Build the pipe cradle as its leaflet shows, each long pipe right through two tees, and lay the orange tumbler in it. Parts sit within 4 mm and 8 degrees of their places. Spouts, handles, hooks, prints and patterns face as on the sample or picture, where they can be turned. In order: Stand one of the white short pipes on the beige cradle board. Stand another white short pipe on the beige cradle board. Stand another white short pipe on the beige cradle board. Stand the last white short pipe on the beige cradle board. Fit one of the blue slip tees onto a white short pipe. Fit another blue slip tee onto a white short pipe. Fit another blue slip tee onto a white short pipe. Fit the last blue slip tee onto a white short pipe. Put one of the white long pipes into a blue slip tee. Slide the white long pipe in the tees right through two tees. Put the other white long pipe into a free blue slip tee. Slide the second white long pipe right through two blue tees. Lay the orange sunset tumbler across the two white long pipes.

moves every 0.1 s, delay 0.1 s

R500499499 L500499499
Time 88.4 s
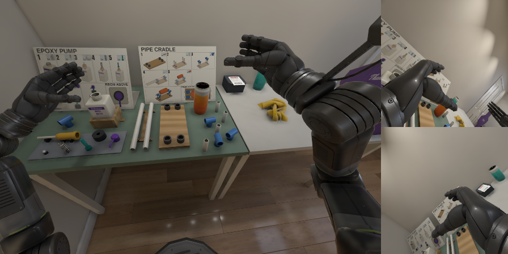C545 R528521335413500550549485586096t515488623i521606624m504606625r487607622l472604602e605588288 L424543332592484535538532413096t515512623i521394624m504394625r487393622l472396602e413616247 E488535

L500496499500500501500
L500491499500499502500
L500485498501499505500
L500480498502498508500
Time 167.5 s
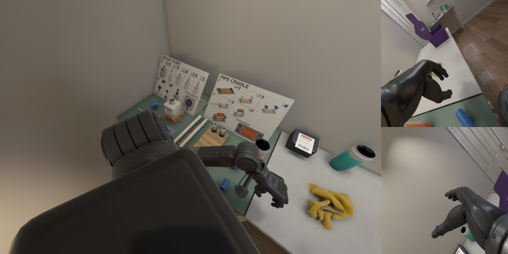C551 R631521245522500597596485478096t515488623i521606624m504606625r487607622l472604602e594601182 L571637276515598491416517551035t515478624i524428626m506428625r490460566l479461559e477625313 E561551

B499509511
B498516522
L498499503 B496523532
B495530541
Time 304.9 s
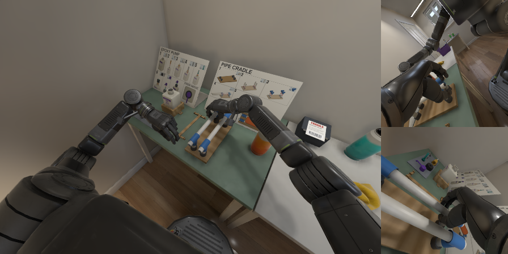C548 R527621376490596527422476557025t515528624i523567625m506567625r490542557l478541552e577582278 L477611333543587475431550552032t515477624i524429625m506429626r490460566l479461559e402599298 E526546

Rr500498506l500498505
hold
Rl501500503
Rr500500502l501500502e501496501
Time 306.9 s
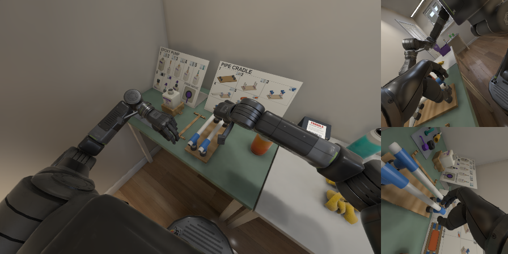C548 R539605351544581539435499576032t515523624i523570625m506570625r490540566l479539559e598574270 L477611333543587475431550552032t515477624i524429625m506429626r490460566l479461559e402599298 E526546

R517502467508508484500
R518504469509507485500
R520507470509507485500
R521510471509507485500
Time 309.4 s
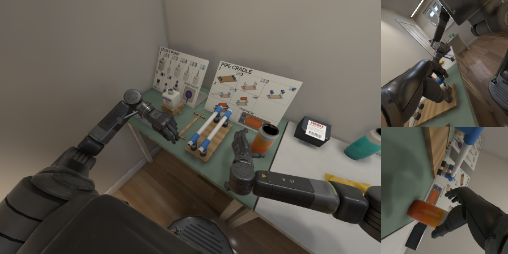C548 R563619330583535544453500589096t515487623i521606624m504606625r488604622l472602603e605583260 L477611333543587475431550552032t515477624i524429625m506429626r490460566l479461559e402599298 E526546

hold
hold
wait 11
R504501502t500504501i500497501m500496500r500497500l500497501
R508503504
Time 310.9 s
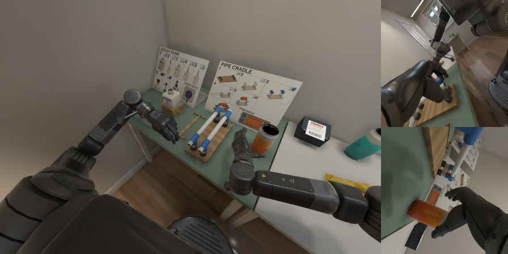C548 R563619330583535544453500588096t515488623i521606624m504606625r488606622l472604602e605583260 L477611333543587475431550552032t515477624i524429625m506429626r490460566l479461559e402599298 E526546

R515506508
R521508511501500500500l501498501e508495495
R527510514
R529511515
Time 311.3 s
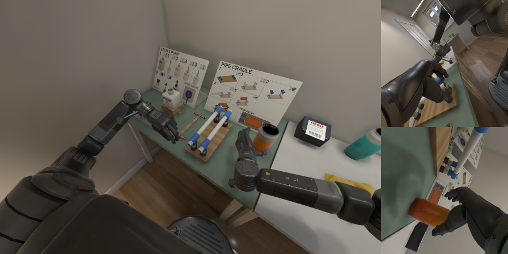C548 R569622334583534544454500589096t516491624i521603625m504603625r488603622l472601604e607582258 L477611333543587475431550552032t515477624i524429625m506429626r490460566l479461559e402599298 E526546

R528510513
R524508511
R517506508
R511503505
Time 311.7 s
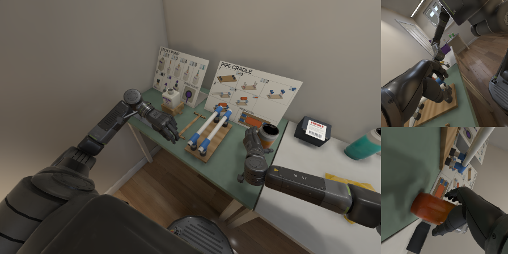C548 R579626340583534544454500589096t515491624i521603625m504603625r488603622l473600604e611581255 L477611333543587475431550552032t515477624i524429625m506429626r490460566l479461559e402599298 E526546

R505501501
hold
hold
R501499499t500505500i500496500m500497500r500498500l500487505
Rt500510500i500490500m500491500r500492500
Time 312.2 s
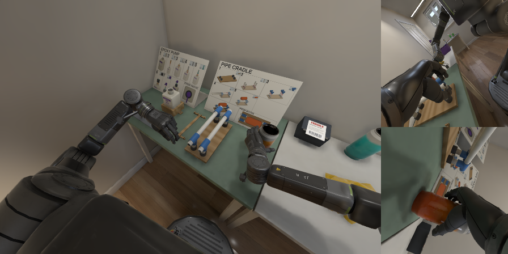C548 R581626341583534544454500589096t515492624i521603625m504603625r488603622l473600604e611581254 L477611333543587475431550552032t515477624i524429625m506429626r490460566l479461559e402599298 E526546

Rt500513500i500487500m500488500r500489500
Rt499512500i500488500m500488500r500489500l500497501
R501499498t499501500i500494500m500495500r500490500
Ri501500500m500495500r500496500
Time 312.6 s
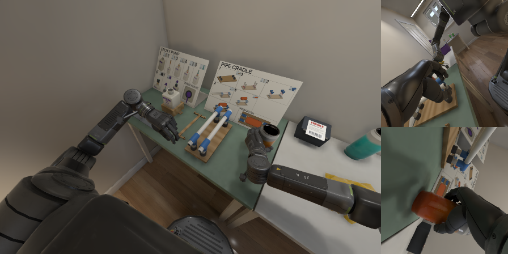C548 R581626341583534544454500589072t516502624i520589625m504589625r488590622l472589609e612581254 L477611333543587475431550552032t515477624i524429625m506429626r490460566l479461559e402599298 E526546

Rt500512500i500496500m500498500r500495500
R501498499t501530498i500488500m500495499r500498500
Rt502543494i499480499m500491499r500496500l500498501
Rt502545492i500478499m500489499r500495500l500497501
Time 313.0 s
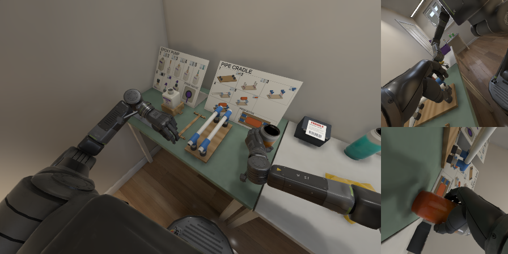C548 R581626341583534544454500589070t516503624i521588625m504588625r488588622l472588609e612581254 L477611333543587475431550552032t515477624i524429625m506429626r490460566l479461559e402599298 E526546

Ri500477498m500488499
R500497499t501542492l501497501
R500493499t500541493i500478499
R500486499499500501500t499539494i500479499m500489499e503490502
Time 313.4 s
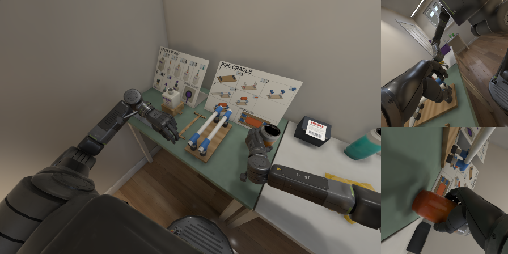C548 R581626340583534544454500589069t518504624i521589625m504588625r488587622l472588609e612580254 L477611333543587475431550552032t515477624i524429625m506429626r490460566l479461559e402599298 E526546

R498476501496500504500t498537494i500480499m500490499r500496500l501499500e506482503
R494468502493499509500t498535495i500481499m500491499e507476503
R489465504490498512500t497535495e506474505
R484467505489497514500t497534495i500482499l501498500e503474507
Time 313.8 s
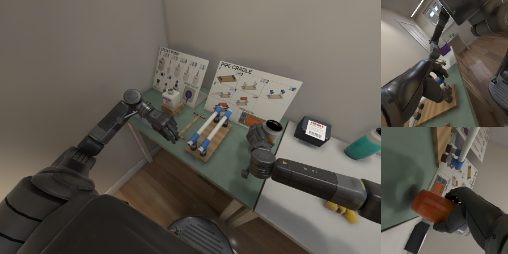C548 R580619341581541542453502588069t518504624i521589625m504588625r488587622l472588609e613575255 L477611333543587475431550552032t515477624i524429625m506429626r490460566l479461559e402599298 E526546

R480473506488496515500
R479476507488496515500
R478479508488496515500
R478481508488496515500
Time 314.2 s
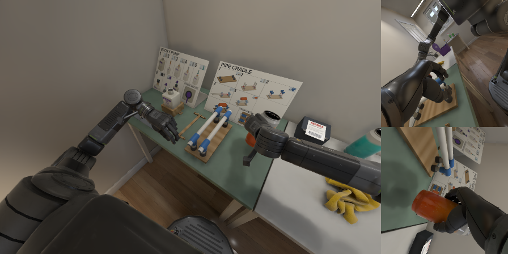C548 R571608344567565536447507585069t517504624i521589625m504588625r488587622l473588609e613564259 L477611333543587475431550552032t515477624i524429625m506429626r490460566l479461559e402599298 E526546

R477484508489495515500t497533496l500498501
R477485508489495516500
R476487508489495516500
R476488509490495516500t497535495r501496500l500498500
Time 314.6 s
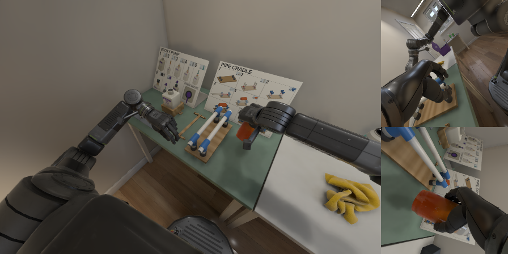C548 R561603348549582528440509580070t516504624i521588625m504588625r488587622l472588609e610560264 L477611333543587475431550552032t515477624i524429625m506429626r490460566l479461559e402599298 E526546

R476491509490494516500
R477491509491494516500t498537495i500481499e488498512
R476493509491494516500e487500512
R477494509491495516500m501490499l500497501e486503512
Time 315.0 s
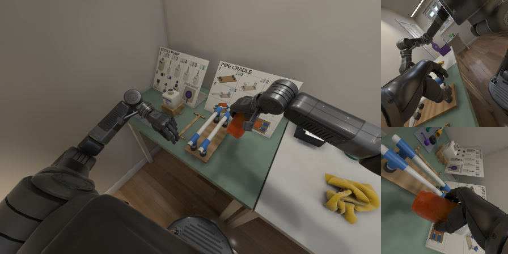C548 R552600351531593520433506574070t515504624i521588625m504588625r488588622l473588609e607560267 L477611333543587475431550552032t515477624i524429625m506429626r490460566l479461559e402599298 E526546

R476495509491494517500e484507512
R477496508492494517500
R477498508492494517500
R478500508493494517500t499538494
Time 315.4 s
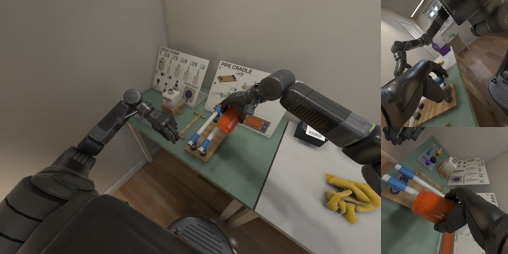C548 R540599355505600508426498567070t515504624i521588625m505588625r488588622l473588609e599563273 L477611333543587475431550552032t515477624i524429625m506429626r490460566l479461559e402599298 E526546

R479502508493494517500
R480503508493494517500
R482505507493494517500
R483507507494494516500
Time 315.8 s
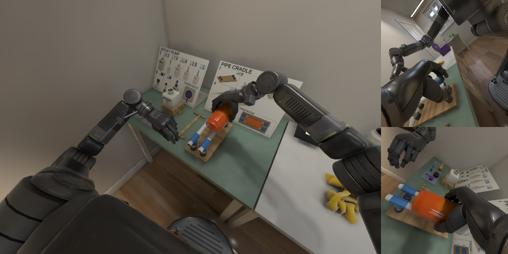C548 R532600358484599498423489562070t515504624i521588625m505588625r488588622l473588609e592567276 L477611333543587475431550552032t515477624i524429625m506429626r490460566l479461559e402599298 E526546

R487509505495495515500
R491510503496496513500
R496508501498498509500
R499506500499499505500
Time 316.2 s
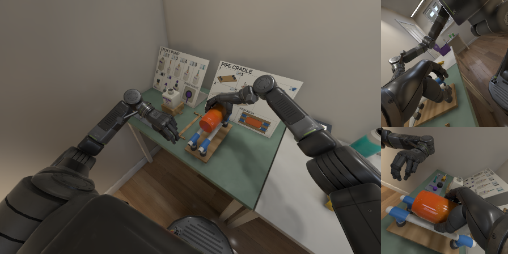C548 R525604360464593489422477558070t515504624i521588625m505588625r488588622l473588609e583572279 L477611333543587475431550552032t515477624i524429625m506429626r490460566l479461559e402599298 E526546

hold
hold
R500498498500500500500
hold
hold
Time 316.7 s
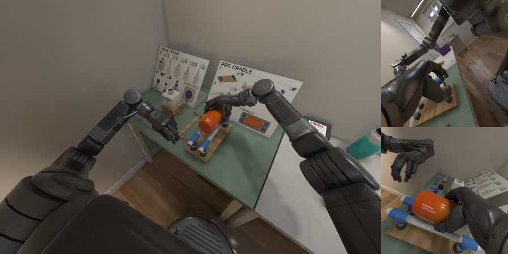C548 R524606360460591487422474557070t515504624i521588625m505588625r488588622l473588609e581574280 L477611333543587475431550552032t515477624i524429625m506429626r490460566l479461559e402599298 E526546

hold
R501499499t500537495i499481499l499497501
R501501498500499500500
R500502498
R500503498t500538494l500498500
R499503498
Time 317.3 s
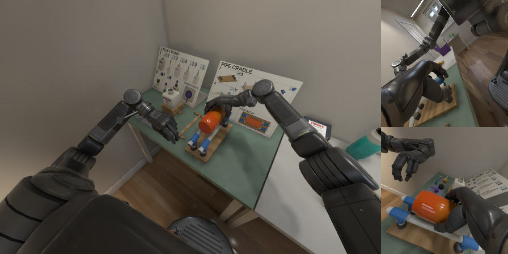C548 R524607360460591487422474557070t515504624i520588625m505588625r488588622l472588609e580574280 L477611333543587475431550552032t515477624i524429625m506429626r490460566l479461559e402599298 E526546

R500503498501499499500
R500502498t501538494l500497501
R500502498
R499503498
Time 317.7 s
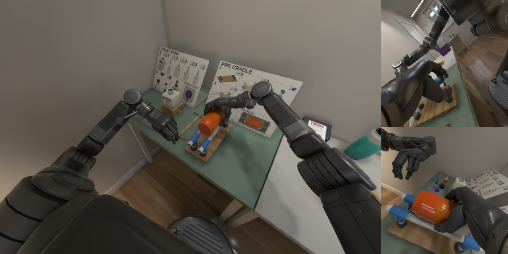C548 R524608360461591487421475556069t515504624i520588625m505588625r488588622l472588609e580575280 L477611333543587475431550552032t515477624i524429625m506429626r490460566l479461559e402599298 E526546

R500504498
R501504498
R501503498
R501503498t500537495l500498501
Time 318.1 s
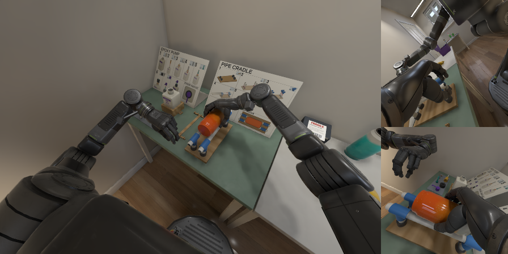C548 R524611360461591487421474556069t516504624i520588625m505588625r488588622l472588609e579576279 L477611333543587475431550552032t515477624i524429625m506429626r490460566l479461559e402599298 E526546

R501498499
hold
R500498499
hold
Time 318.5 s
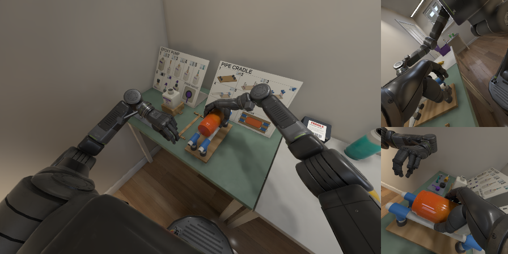C548 R524611360462591487421475556069t516504624i520588625m505588625r488588622l472589609e579576280 L477611333543587475431550552032t515477624i524429625m506429626r490460566l479461559e402599298 E526546

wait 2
Rt500533496i500483499m500492499r500497500l500498500
Rt500515500i500493500m500496500r500498500l500499500
Rt500499500i500501500m500501500r500501500l500501500
Rl500502500
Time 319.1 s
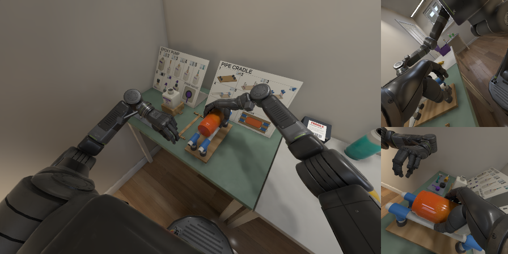C548 R524611360462591487421475556071t515503624i520588625m504588625r488588622l472589609e579576279 L477611333543587475431550552032t515477624i524429625m506429626r490460566l479461559e402599298 E526546

Rt500499500i500502500m500502500r500502500l500499500
Rt500499500i500502500m500502500r500503500l500501500
Rt500497500i500504500m500504500r500504500l500503499
Rt500493500i500509500m500509500r500509500l500510496
Rt500491500m500511500r500511500l500510495
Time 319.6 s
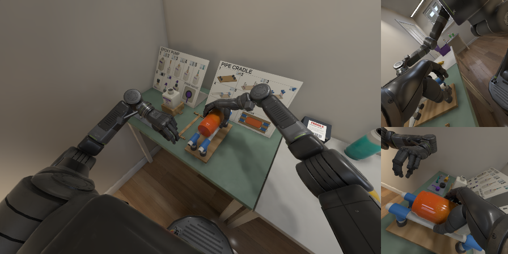C548 R524611360461591487421475556083t515497624i520595626m504594626r488594622l472595607e579576279 L477611333543587475431550552032t515477624i524429625m506429626r490460566l479461559e402599298 E526546

Rr500509499
Ri500504500
hold
hold
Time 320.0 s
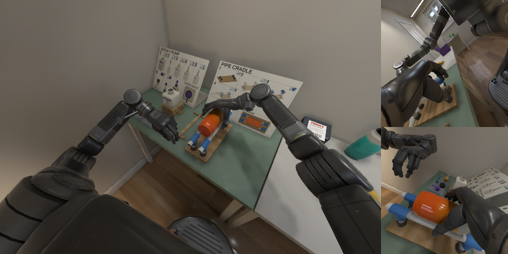C548 R524611360461591487421475556096t515491624i521603625m504602625r488603621l473599605e579576279 L477611333543587475431550552032t515477624i524429625m506429626r490460566l479461559e402599298 E526546

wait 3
R500497498
R500493498
R501488499e504492501
R502480497503501499500
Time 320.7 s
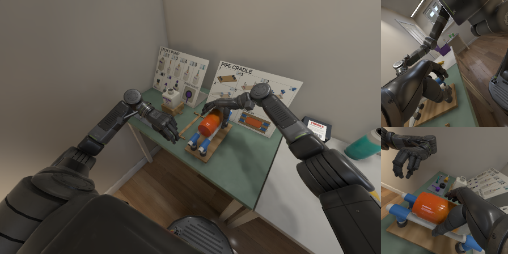C548 R524609360461591487421475556096t515491624i521603625m504602625r488603621l473599605e580576279 L477611333543587475431550552032t515477624i524429625m506429626r490460566l479461559e402599298 E526546

R503474494506504497500
R504474488510506494500
R505478483513508492500
R507483477515509492500
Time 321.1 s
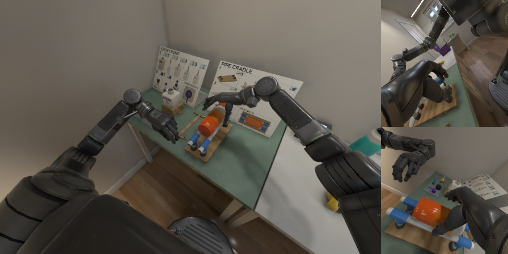C549 R525600357467594498423474558096t515491624i521603625m504602625r488603621l473599605e588573276 L477611333544587475431550552032t515477624i524429625m506429626r490460566l479461559e402599298 E526546

R508487473515510492500
R511489464513512494500
R514490456509514497500
R516495453504515500500
